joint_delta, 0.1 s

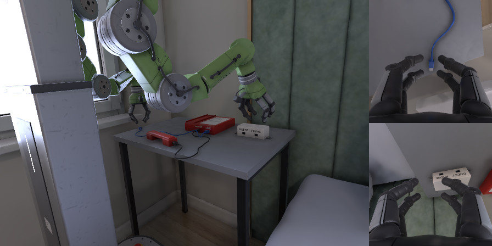R joints 12 -25 46 95 145 110 54, 491 -284 831, 41 -9 -91, 20 98 0, 46, tips 19 -31 147, 18 31 146, -18 31 147, -18 -31 147. L joints 23 -29 56 79 50 -134 1, 386 327 776, 0 0 -100, -90 44 0, 28, tips 18 22 146, 18 -22 147, -18 -22 147, -18 22 147. Torso joints 672. Base. Camera -278 -592 1007, 72 65 -23, 66 -75 -7

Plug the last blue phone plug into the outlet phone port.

R500500500500500500500499t500499500i500500500m500499500r500500500 L501502493501495508494497t500498499i500503499m500503499r500497499 B500500500
